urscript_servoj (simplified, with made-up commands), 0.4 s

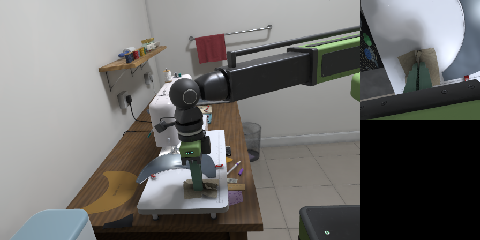R joints -28 211 0 -90 28, 695 340 838, 0 0 -100, 0 -100 0, 3. Torso joints 593. Camera 602 919 1253, 18 -92 -35, -98 -14 -15
servoj([-0.4841, 0.211, 0.0013, -1.5745, 0.4843])
rq_move(248)
set_torso([0.593])

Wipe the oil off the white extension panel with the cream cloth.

servoj([-0.4823, 0.211, -0.0007, -1.5726, 0.4836])
rq_move(242)
set_torso([0.619])
